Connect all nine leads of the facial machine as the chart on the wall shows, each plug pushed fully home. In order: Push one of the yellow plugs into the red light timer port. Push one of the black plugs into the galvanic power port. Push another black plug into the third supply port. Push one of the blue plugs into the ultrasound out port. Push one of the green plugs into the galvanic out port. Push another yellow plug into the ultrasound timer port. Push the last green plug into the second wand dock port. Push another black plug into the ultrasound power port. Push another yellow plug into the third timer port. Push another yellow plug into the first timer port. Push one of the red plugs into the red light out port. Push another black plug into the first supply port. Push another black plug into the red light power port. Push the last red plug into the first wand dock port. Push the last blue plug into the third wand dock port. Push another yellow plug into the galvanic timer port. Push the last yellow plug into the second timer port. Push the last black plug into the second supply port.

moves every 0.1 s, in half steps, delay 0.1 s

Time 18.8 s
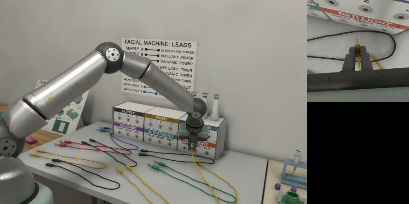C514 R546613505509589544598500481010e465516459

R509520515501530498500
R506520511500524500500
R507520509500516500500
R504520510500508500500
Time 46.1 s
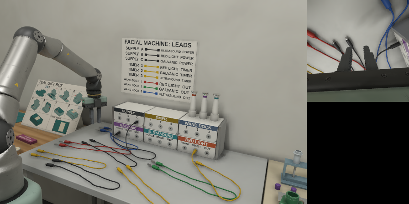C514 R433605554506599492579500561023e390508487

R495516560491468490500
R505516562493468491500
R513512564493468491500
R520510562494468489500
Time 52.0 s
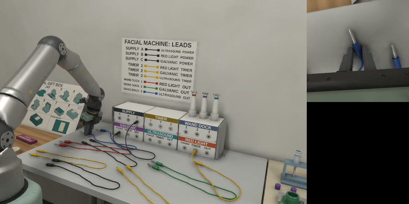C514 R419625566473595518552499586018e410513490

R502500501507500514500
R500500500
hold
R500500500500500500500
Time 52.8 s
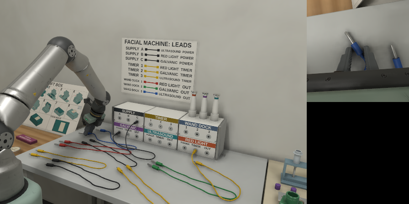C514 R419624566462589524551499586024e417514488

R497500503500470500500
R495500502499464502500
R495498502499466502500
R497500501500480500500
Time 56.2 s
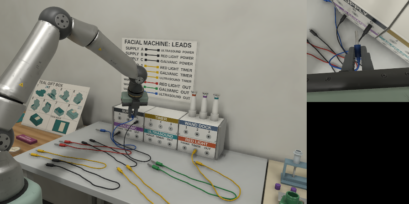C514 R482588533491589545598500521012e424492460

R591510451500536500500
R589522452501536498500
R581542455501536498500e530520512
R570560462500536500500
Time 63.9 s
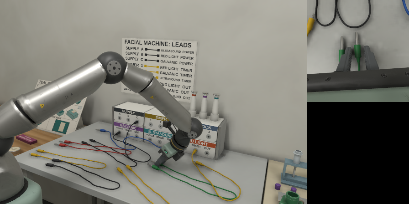C514 R511624491454581536562500579025e468523450

R500500500500498500475
hold
hold
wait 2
R500496500
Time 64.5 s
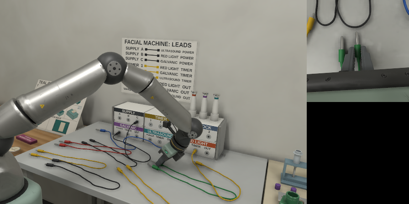C514 R511624491454581536561500579012e468523450

R500492500
R500484500
R500474500500502500500
R498462504500510500500
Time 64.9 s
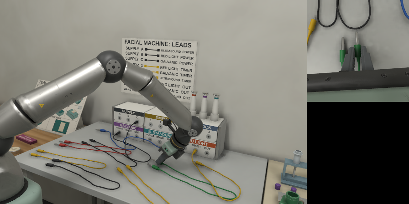C514 R511620491454581536562500579012e467521449

R498452506500520500500e474460496
R493444512500528500500e465450496
R485442520500532500500
R475452529500534500500
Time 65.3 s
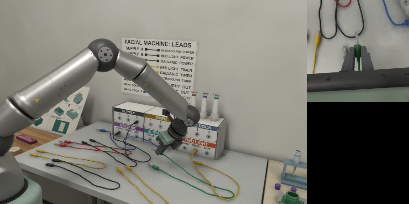C514 R510610494461581543574500567012e462513448

R467466538500536500500
R459480546500534500500
R455488546500534500500
R455494546500536500500
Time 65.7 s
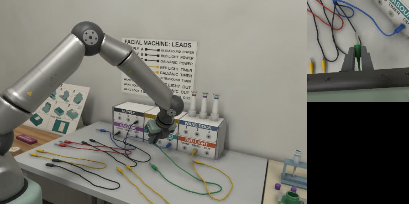C514 R502604502473581552589500545012e451502448

R455498546500536500500
R456500545500534500500
R458500545500534500500
R458500545500536500500
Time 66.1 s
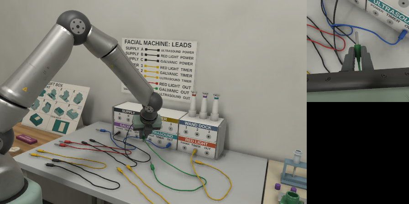C514 R491603514491581558599500516012e439493449

R458500545501536498500e452480513
R458502545501534498500
R457506547500534500500
R465514548500536500500
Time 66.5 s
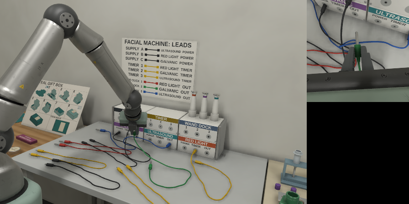C514 R483604523505581558600500492012e431490451

R471522549500536500500
R480532548500534500500
R491540544500532500500
R499544540500526500500
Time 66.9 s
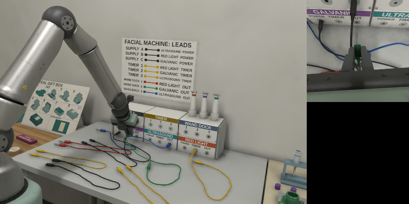C514 R477611535522581554593500463012e428493459

R505544535500518500500
R508538527
R509530519
R506518511500502500500
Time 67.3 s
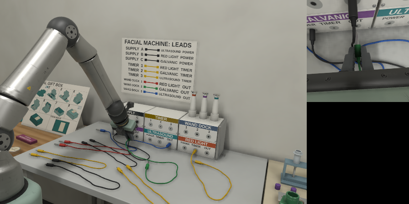C514 R479619541526581552590500455012e426499470

hold
hold
hold
hold
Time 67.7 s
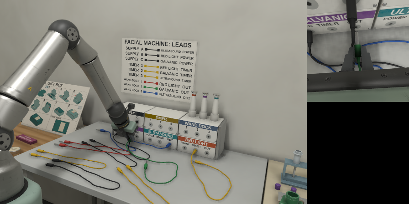C514 R479620541527581552589500455012e426500471

hold
hold
hold
hold
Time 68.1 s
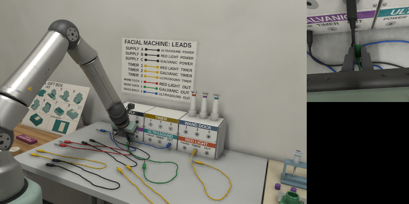C514 R479620541526581552589500455012e426500471

R501500503
R502498505
R504498510
R505500513
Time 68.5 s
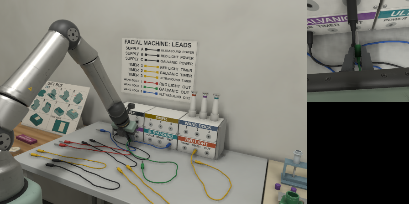C514 R479620542526581552589500455012e426500471

R507502514
R508502516
R510500517
R508500518
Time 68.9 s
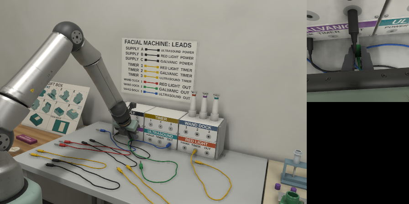C514 R481620546526581552589500455012e431502470

R508500518
R511500522
R511502522
R512500524
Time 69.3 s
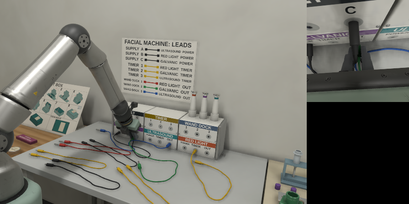C514 R482620548526582551589500455012e438504467

R514500529
R515500528
R511498522
R509500519
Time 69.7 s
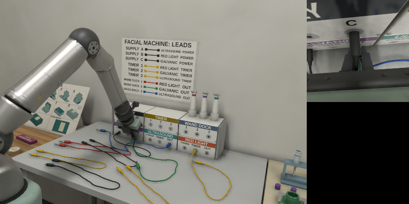C514 R483620550526582551589500455012e446507463

R503500508
R500500500503500497500e429482547
R499498497e438486540
Re477496514
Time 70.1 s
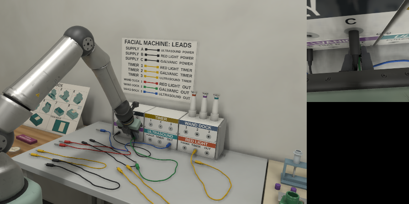C514 R483620550527581552589499455012e437504469

hold
hold
hold
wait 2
R498500499500500500511e482498512
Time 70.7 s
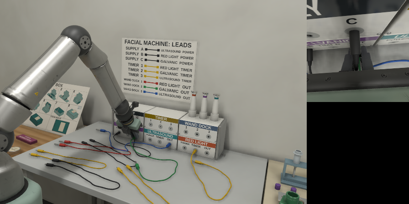C514 R483620550527581552589499455012e436504469

Re483500510
R497498501
R502496496
R494482489e479484498
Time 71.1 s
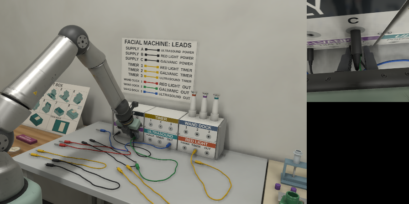C514 R483620550527581552589499455023e434504470

R489470480497500503500e448474507
R483460467490498504500
R482454454484496508500
R480442442481496509500
